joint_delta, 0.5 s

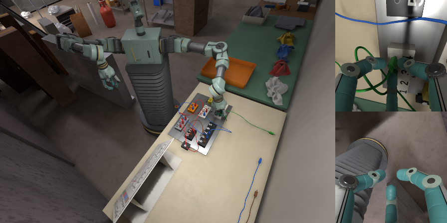R joints 126 30 -104 105 -93 106 -53, 437 -120 299, 0 0 -100, 0 -100 0, 23, tips 0 -19 146, 17 9 147, -17 10 147. L joints 108 69 -123 84 -125 95 -100, 465 582 80, -1 25 -97, 6 -97 -25, 21, tips 0 21 146, 16 -8 145, -16 -7 145. Torso joints 339. Base. Camera 1092 383 947, -58 -15 -80, -12 99 -10

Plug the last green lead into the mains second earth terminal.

R500500500500500500500501t500500500i500500500m500500500 L483505540394629509356506t500500500i501498501m496494502 B500500500
